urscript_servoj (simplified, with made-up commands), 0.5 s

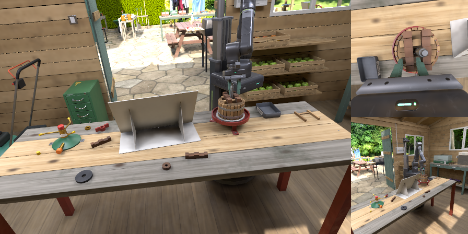R joints 45 30 108 13 25 150, 331 -334 181, 27 -14 -95, -45 -89 0, 35. Torso joints 511. Base. Camera 1096 -1140 663, -76 42 -50, 52 85 -7
servoj([0.7914, 0.5281, 1.8929, 0.2314, 0.4368, 2.6219])
rq_move(173)
set_torso([0.511])
set_base([0.000, 0.000, 0.0000])

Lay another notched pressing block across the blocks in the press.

servoj([0.8012, 0.3575, 1.8732, 0.1716, 0.6240, 2.6831])
